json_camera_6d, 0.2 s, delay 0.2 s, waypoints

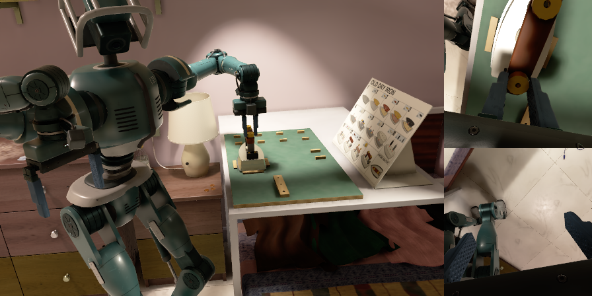R -281 88 702, 6 92 38, -55 35 -76, 110. L 101 -55 1325, 6 92 38, 99 -10 8, 25. Base. Camera 603, -6 -92 -38
{"right": {"position": [-0.281, 0.088, 0.702], "rotation": [0.830, 0.160, -0.535, -0.555, 0.346, -0.757], "gripper": 0.110}, "left": {"position": [0.101, -0.055, 1.325], "rotation": [-0.112, -0.368, 0.923, 0.992, -0.102, 0.079], "gripper": 0.025}, "base": [0.000, 0.000, 0.000]}

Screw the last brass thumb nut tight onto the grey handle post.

{"right": {"position": [-0.281, 0.088, 0.702], "rotation": [0.830, 0.160, -0.535, -0.555, 0.346, -0.757], "gripper": 0.110}, "left": {"position": [0.100, -0.055, 1.325], "rotation": [0.176, -0.382, 0.907, 0.982, 0.008, -0.187], "gripper": 0.015}, "base": [0.000, 0.000, 0.000]}
